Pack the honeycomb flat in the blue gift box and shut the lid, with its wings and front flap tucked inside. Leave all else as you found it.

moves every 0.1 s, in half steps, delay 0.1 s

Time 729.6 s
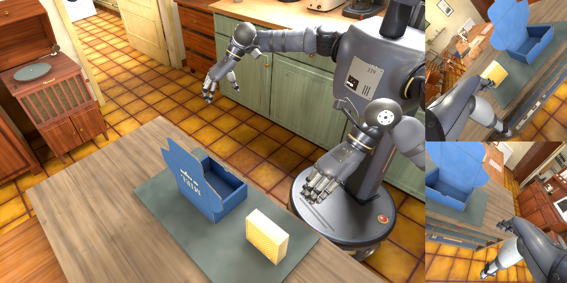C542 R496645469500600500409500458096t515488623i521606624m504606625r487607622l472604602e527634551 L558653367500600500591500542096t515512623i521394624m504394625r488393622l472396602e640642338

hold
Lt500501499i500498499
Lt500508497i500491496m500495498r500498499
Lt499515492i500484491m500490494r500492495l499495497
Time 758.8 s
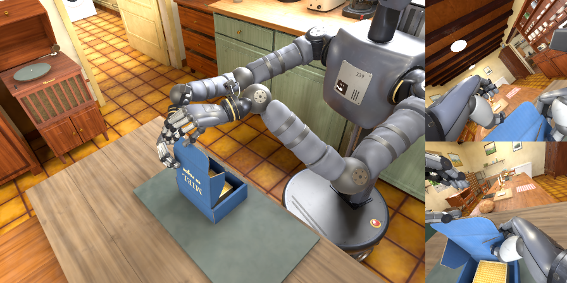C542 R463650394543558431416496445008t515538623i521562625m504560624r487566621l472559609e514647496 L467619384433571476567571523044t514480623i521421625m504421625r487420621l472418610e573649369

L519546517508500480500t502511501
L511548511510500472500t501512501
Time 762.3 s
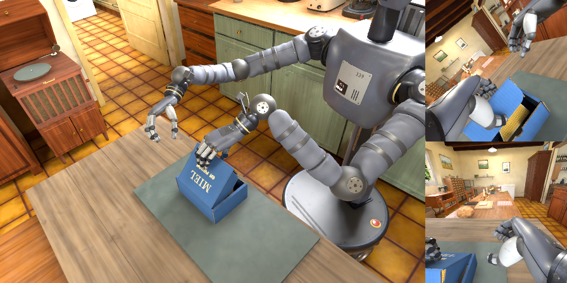C542 R448648422513572431413474457038t515520625i521574625m504573626r487574622l472576609e513651520 L484658400470595489590532531053t517488624i521419626m504421625r487420621l472418610e577662373

Lt499492499i500503499m500502499r500505500l500505500
Lt499490499i500504499
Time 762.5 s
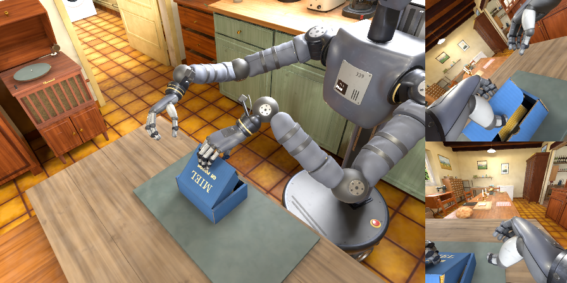C542 R448648423511572431413473458038t515520625i521574625m504573626r487574622l472576609e513651521 L485659401468594488589534531053t517488624i521419626m504421625r487421621l472419610e578664373

hold
Lt499493500i500505500m500501500
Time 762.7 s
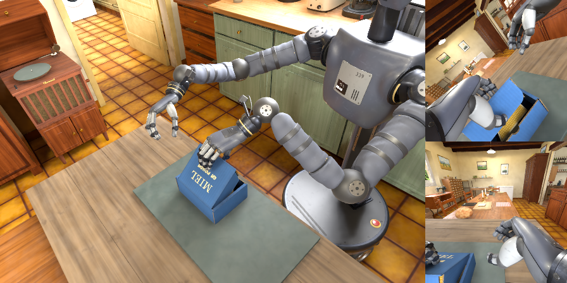C542 R448648423511571431413473458038t515520625i521574625m504573626r487574622l472576609e514651522 L485659401467594488589535530051t516487624i521419625m504422625r487424621l472422610e578664372

Li500504500
hold
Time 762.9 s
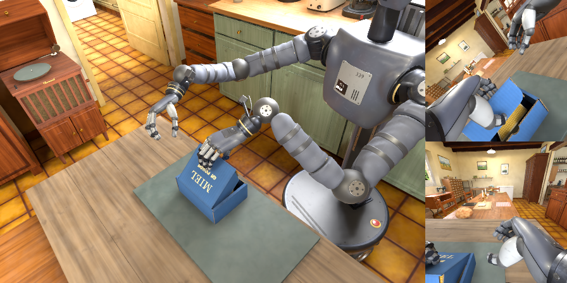C542 R448648423511571431413473458038t515520625i521574625m504573626r487574622l472576609e513651521 L485659401467594488589535531050t516485624i521419625m504422625r487425621l472423610e578664372

R499502497 Lt500496499i500503500
Lt500497499
Lt500498500i500502500m500499500
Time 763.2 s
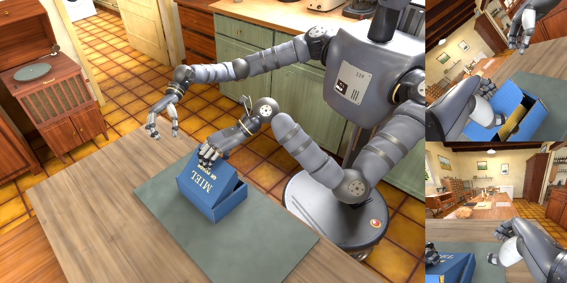C542 R448648423511571431413473458038t515520625i521574625m504573626r487574622l472576609e514651521 L485659401467594488589535530050t516485624i521419625m504423625r487425621l472423610e578664372

R498500499 Lt500499500
Lt499499500i500501500
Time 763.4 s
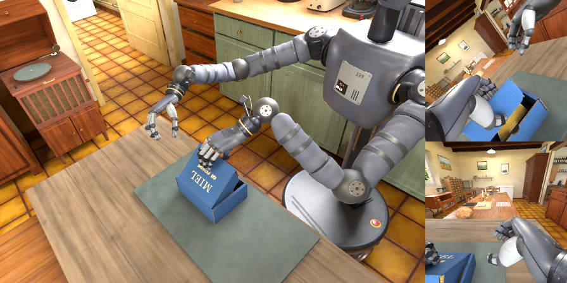C542 R448648423511571431413473458038t515520625i521574625m504573626r487574622l472576609e513651521 L485659401467594488589535530050t516486624i521419625m504423625r487425621l472423610e578664372

Lt499498500
Rt500495500i500505501m500505500r500505500l500505500 L499506497t499496500i500502500
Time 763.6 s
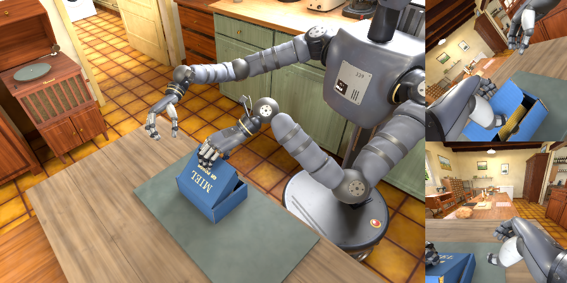C542 R448648423511571431413473458038t515520625i521574625m504573626r487574622l472576609e513651521 L485659401467594488589535530052t516487624i521419625m504422625r487425621l472423610e578664372

Rt500487500i500513501m500513500r500513500l500514500 L499508497t499494500i500503500m500501500
Rt500479500i500521500m500518500r500517501l500520498 L499514497t500493499i500504500
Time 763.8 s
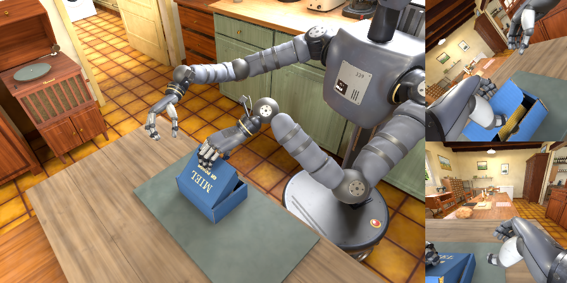C542 R448648423511571431413473458043t515518625i521576626m504576626r487576622l472578609e513651521 L485660401467594488589535530052t516487624i521419625m504422625r487425621l472423610e578664373

Rt500479500i500519500m500520500r500517500l500518496 L501522498499500502500r500501500l500501500
Ri500513499m500514499r500514500 L504528500498500504500i500503500
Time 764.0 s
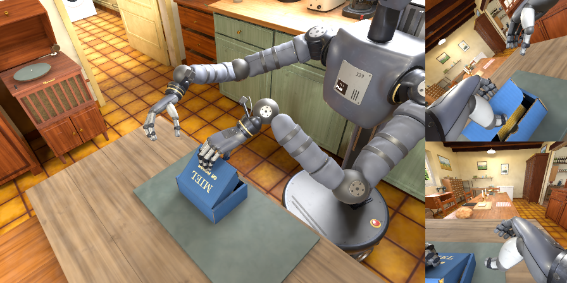C542 R448648423511571431413473458069t515505625i521590626m504588626r487588622l472592608e513651521 L485661401467594488589535530050t516487624i521420625m504422625r487425621l472423610e579665373

Rr500509499 L506532502500500500500t499496500i500502500
Rm500503500 L506530502502500494500t499498500i500501500
